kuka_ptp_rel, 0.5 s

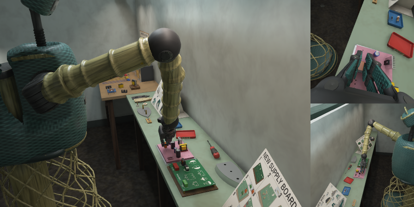R joints 114 21 28 118 36 -6 46, 586 11 66, -3 62 -79, 100 5 0, 13. Torso joints 727. Camera 344 -1323 778, 14 93 -34, 98 -18 -7

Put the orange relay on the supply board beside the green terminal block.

PTP_REL {A1 -0.06, A2 10.48, A3 4.93, A4 6.01, A5 3.86, A6 13.34, A7 3.70}
GRIP(0.0)
